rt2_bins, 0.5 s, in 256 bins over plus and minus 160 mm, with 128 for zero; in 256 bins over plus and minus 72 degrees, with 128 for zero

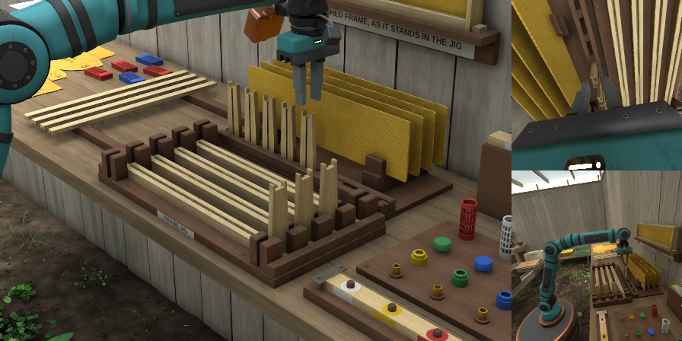R 778 -317 1005, 0 0 -100, -95 32 0, 26. Base. Camera -499 -1037 1550, 76 50 -43, 54 -84 -2

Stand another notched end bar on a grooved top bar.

0 131 131 117 128 128 128 195 128 128 128
